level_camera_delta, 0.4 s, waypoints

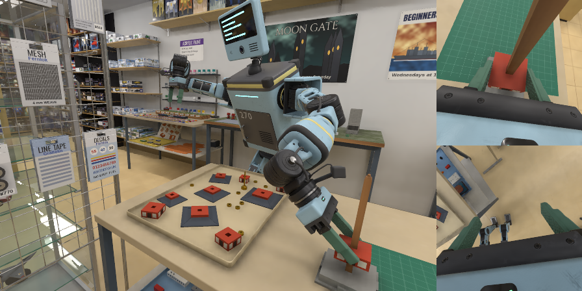R -238 72 1241, -14 98 -11, -58 0 81, 110. L 284 308 389, 63 64 -45, -58 0 -82, 59. Base. Camera 386, 1 25 97, 100 -3 0

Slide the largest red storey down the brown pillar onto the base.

R500500500 L500534500500501501490 B500500500
